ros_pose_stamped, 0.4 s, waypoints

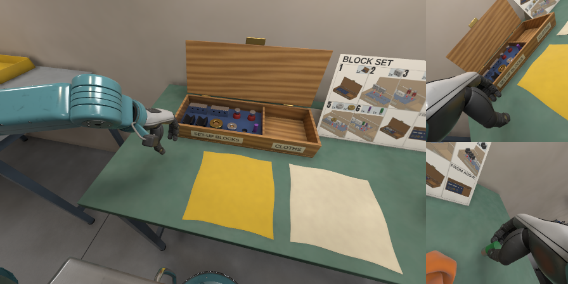R 472 -701 126, 3 -3 -100, 71 -70 4, 13, tips 14 33 124, 21 61 125, 4 63 125. L 427 206 144, 0 0 -100, -98 18 0, 40, tips 15 -19 124, 21 -74 125, 4 -74 126. Base. Head 12 48. Camera 148 16 493, 66 14 -74, 21 -98 0
right_pose: {position: {x: 0.4724, y: -0.7009, z: 0.1256}, orientation: {x: 0.922, y: 0.386, z: 0.008, w: 0.018}}
right_gripper: {position: 0.0132}
right_thumb: {thumb_x: 0.0144, thumb_y: 0.0334, thumb_z: 0.1237}
right_index: {index_x: 0.0214, index_y: 0.0607, index_z: 0.1247}
right_middle: {middle_x: 0.0045, middle_y: 0.0625, middle_z: 0.1251}
left_pose: {position: {x: 0.4269, y: 0.2061, z: 0.1439}, orientation: {x: -0.639, y: 0.769, z: 0.000, w: 0.000}}
left_gripper: {position: 0.0398}
left_thumb: {thumb_x: 0.0151, thumb_y: -0.0192, thumb_z: 0.1243}
left_index: {index_x: 0.0214, index_y: -0.0739, index_z: 0.1255}
left_middle: {middle_x: 0.0038, middle_y: -0.0741, middle_z: 0.1255}
base: {forward: 0.0000, left: 0.0000, turn_left: 0.000}
head: {pan: 0.211, tilt: 0.836}

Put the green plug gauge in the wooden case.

right_pose: {position: {x: 0.4886, y: -0.6372, z: 0.1543}, orientation: {x: 0.906, y: 0.423, z: 0.009, w: 0.016}}
right_gripper: {position: 0.0000}
right_thumb: {thumb_x: 0.0163, thumb_y: 0.0495, thumb_z: 0.1186}
right_index: {index_x: 0.0207, index_y: 0.0510, index_z: 0.1218}
right_middle: {middle_x: 0.0041, middle_y: 0.0560, middle_z: 0.1230}
left_pose: {position: {x: 0.4269, y: 0.2062, z: 0.1438}, orientation: {x: -0.639, y: 0.769, z: 0.000, w: 0.000}}
left_gripper: {position: 0.0400}
left_thumb: {thumb_x: 0.0152, thumb_y: -0.0189, thumb_z: 0.1243}
left_index: {index_x: 0.0214, index_y: -0.0738, index_z: 0.1255}
base: {forward: 0.0000, left: 0.0001, turn_left: 0.000}
